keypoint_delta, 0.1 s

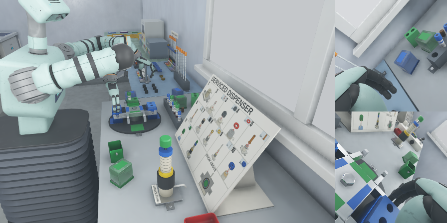R -236 466 967, 0 100 0, 24 0 -97, 52, tips 13 8 105, 18 72 105, 3 72 105. L -118 411 1246, 0 100 0, -97 0 -23, 37, tips 13 -15 104, 18 -64 106, 4 -64 105. Base. Camera 544, 0 45 89, 100 1 0

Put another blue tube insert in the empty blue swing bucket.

R501487500497500504504500494t500495500i500505500m500505500 L500500500495500499504500501t500500500i500500500m500500500 B500500500
